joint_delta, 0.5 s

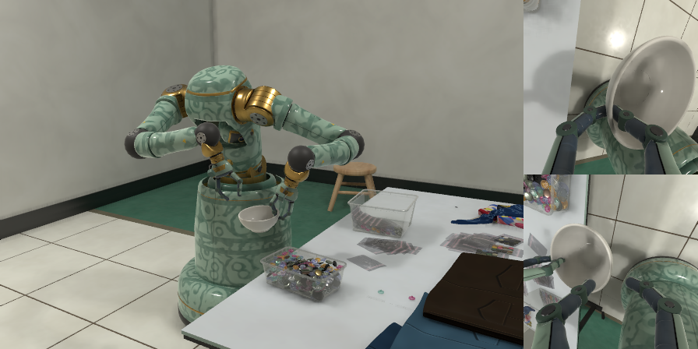R joints 90 -8 -81 93 72 -81 171, 340 206 156, -11 36 -93, 25 -89 -38, 26, tips 0 -19 96, 0 18 97. L joints -22 58 39 123 86 -86 111, 303 322 106, 7 -37 -93, 17 -91 37, 0, tips 0 3 94, 0 -4 95. Torso joints 11. Camera 1369 959 526, -82 -52 -24, -54 84 -1

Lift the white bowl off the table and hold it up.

R447471478388524550370493t500501500i500498500 L500499502500502499499500t500474476i500534453
